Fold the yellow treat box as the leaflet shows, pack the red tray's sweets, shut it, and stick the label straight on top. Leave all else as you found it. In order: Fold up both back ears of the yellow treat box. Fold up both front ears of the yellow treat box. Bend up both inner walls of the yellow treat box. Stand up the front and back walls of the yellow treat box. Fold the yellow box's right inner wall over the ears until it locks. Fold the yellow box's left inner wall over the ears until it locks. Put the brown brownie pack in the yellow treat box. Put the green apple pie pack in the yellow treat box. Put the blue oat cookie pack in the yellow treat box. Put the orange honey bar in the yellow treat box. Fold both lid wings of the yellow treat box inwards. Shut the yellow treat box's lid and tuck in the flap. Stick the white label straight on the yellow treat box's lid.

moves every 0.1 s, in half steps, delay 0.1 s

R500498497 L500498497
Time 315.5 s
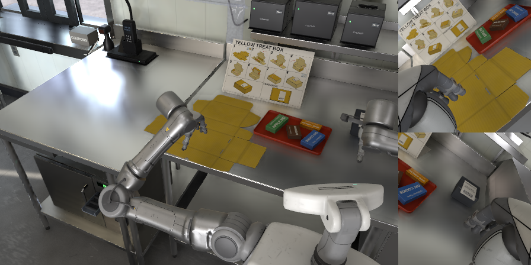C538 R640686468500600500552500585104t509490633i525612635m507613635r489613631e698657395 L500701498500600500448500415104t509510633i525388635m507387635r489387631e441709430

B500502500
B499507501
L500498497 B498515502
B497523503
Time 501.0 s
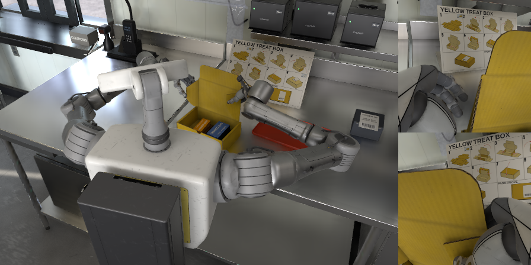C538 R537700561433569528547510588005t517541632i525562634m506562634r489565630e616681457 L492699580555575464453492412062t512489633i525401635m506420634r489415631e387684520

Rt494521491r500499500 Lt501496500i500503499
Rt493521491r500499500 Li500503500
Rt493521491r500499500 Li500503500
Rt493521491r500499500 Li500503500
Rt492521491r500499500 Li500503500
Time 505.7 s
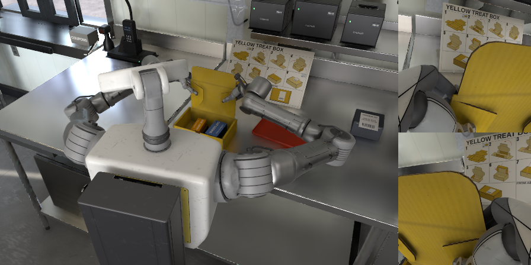C538 R532700564430569519536510593005t517539632i525560634m506560633r489561630e614679462 L500699578563569464461489409003t517458632i524440634m506438634r489435630e390687520

R500500497t498505499i500498500m499497499 Lt499496499i500503499m500502499
Rt500499500i500501500m499500500r500501500 Lt500501500i500499500m499499500r500499500
Rm500501500
Rt500500499i500501499r500501500 Lt500501500i499499500m500499500r500498500
Rt500500499i500501500m500501500r500502500 Lt500501500i499499500m500499500
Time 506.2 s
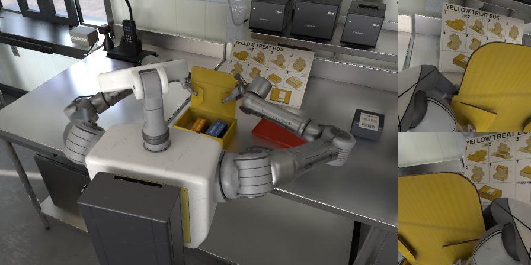C538 R532700564430569519536511593008t516537633i525561634m506562634r489562630e614679462 L500700578563569464461488409006t517459632i525438634m506436634r489434631e390687520

Rt500497500i500504500m500503500r500504500 Lt500503500i500497500m500496500r500496500
Rt499492501i500509501m500510501r500510500 Lt498509501i500490500m500491500r500493500
Rt498486502i500513501m500512501r500510501 Lt497516502i500484500m500488500r500489500
Rt497482501i500514501m500515501r500511501 Lt496522501i500482500m500487500r500488501
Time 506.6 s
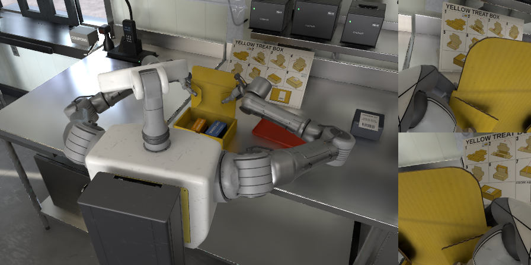C538 R532700564430569519536511593020t516532633i525568635m506568634r489569630e614679462 L500700578563569464461488409019t516466632i524431635m506430634r489428631e390687520

Rt497480500i500513500m500513500r500512501 Lt496524500i500487501m500488501r500488501
Rt497481499i500512500m500512500r500512500 Lt497521499i500492501m500491501r500491500
Rt497483498i500510500m500510500r500513500 Lt498514499r500495500
hold
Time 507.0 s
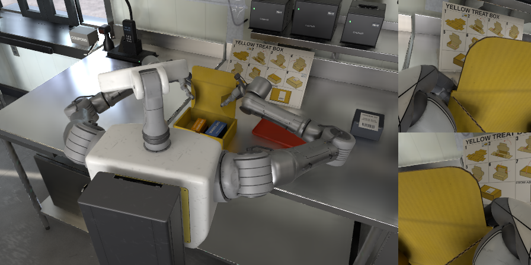C538 R532700564430569519536511593060t512508633i525584635m506585635r489584631e614679462 L500700578563569464461488409062t512493633i524415636m506415635r489415631e390687520

Rt499495499 Lt500501500
Rt500502501r500501500 Lt500497501
Rt501509502i500501500 Lt501494501
Rt502511502 Lt501493501
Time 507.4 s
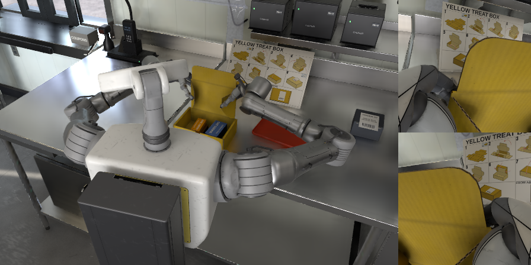C538 R532700564430569519536511593071t511501633i525589635m506589635r489590631e614679462 L500700578563569464461488409065t511496633i524414636m506414635r489414631e390687520

Rt502511501 Lt501492501
Rt501509500 Lt501492501
Lt501493500
Rt501504500 Lt501494500
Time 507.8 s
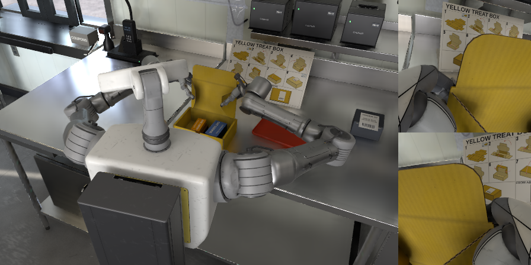C538 R532700564430569519536511593061t512512634i525589635m506589635r489590631e614679462 L500700578563569464461488409057t512488634i524414636m506414635r489414631e390687520

R502500496501502499500e501494501 L500498497503500500500
R516498485506508497500e509504486 L494498497509504498500t501496500
R528496477510512496500t500501500 L492498497512506495500
R527498476507508496500t500499500 L487498498509504498500
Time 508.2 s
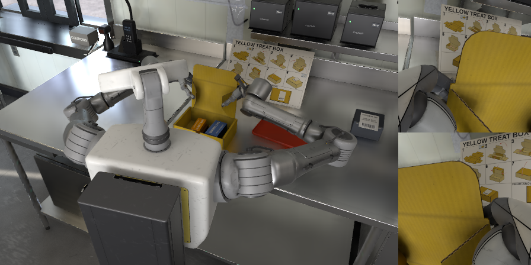C538 R534700563432569524540508591058t513515634i525589635m506589635r489590631e615679460 L499700578563569465459492409053t513483634i524414636m506414635r489414631e389688520

R516498482t500498500 L486496499506502500500t500499500
R512498486500500497500t500497500 L483498502
R513498491499500496500 L481498503501500501500t500500499
R520498492500500494500 L480496508503500503500t500501500
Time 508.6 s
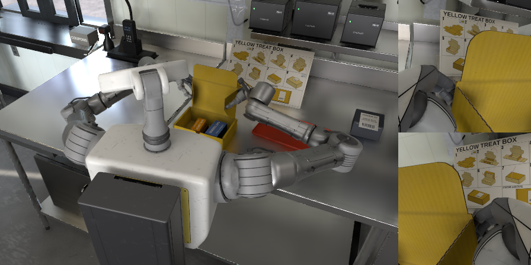C538 R538700560434570527542505591061t512512634i525589635m506589635r489590631e617680456 L497700579563570467458495409052t513483634i524414636m506414635r489414631e387688518

R526496493499500493500 L478496515504500504500t500502500
R531496493499500493500 L478496520505500506500
R536490495498498491500 L471496524507502507500
R549468491496498490500 L449500533509506510500
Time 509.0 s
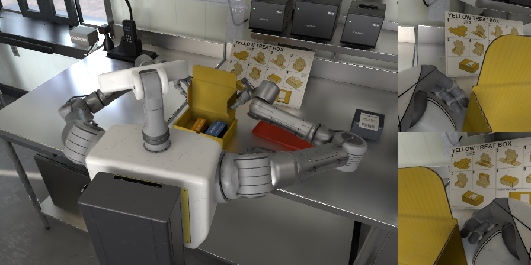C538 R544700559438574526542504591061t512512634i525589635m506589635r489590631e620678453 L492700582560573469458496409054t513484634i524414636m506414635r489414631e385686518

R554440491495498486500 L432506541511512515500t500499500
R536414497495498480500e508408512 L439512534516518521500
R510396508493498477500e491404535 L461516522520522522500
R492388515493496477500 L477518516522524524500
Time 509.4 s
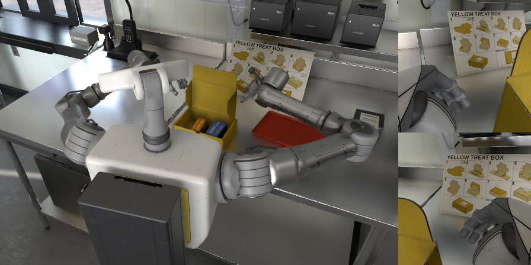C538 R553687558446581523541502591061t512512634i525589635m506589635r489590631e623665451 L480702590549582471449499414053t513484634i524414636m506414635r489414631e383681519

R484388518491496476500 L482520513522526524500
R473394524491498473500 L484520512520526525500
R459406532489500470500 L484518512522524524500
R440430544489500467500 L485520511522526524500
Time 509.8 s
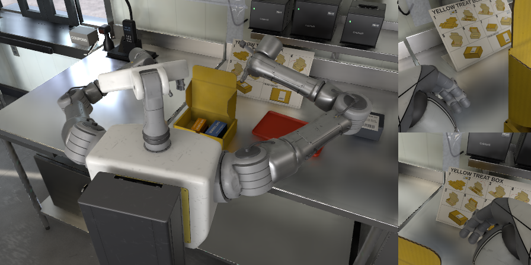C538 R550666563460590516540501592061t512512634i525589635m506589635r489590631e617647462 L476707593529593476435501424053t513484634i524414636m506414635r489414631e385678521

R423454552487502465500 L488520511522528521500
R414478557486502464500e378444598 L495524510518530514500
R408494556485504465500e364450591 L502524509517534506500
R407510555486502467500 L513524505513536499500
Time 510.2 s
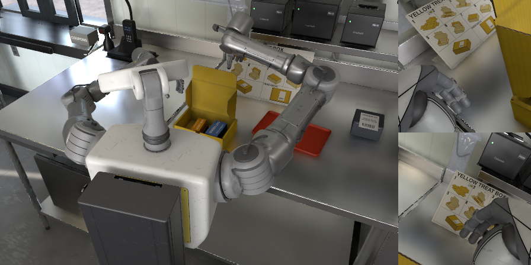C538 R535658573483598507541501591061t512512634i525589635m506589635r489590631e597633481 L473712596514598486420502440053t513484634i524414636m506414635r489414631e388677523

R413520547489502470500 L520522504510538493500
R446518527495502480500 L524522505509538492500
L525522504509538492500
R506502497 L527520503509538492500
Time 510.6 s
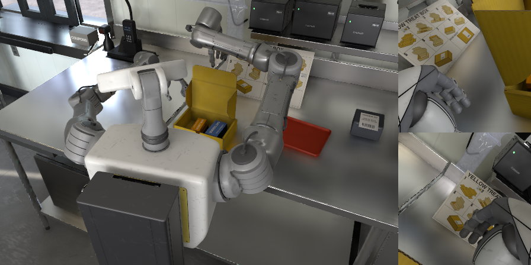C538 R521661581501600499542500591061t512512634i525589635m506589635r489590631e573628494 L476717599515598489407510463053t513484634i524414636m506414635r489414631e395679525

L527520503509540492500
L521522505509538492500
L521524505509538492500
L528522499508538490500
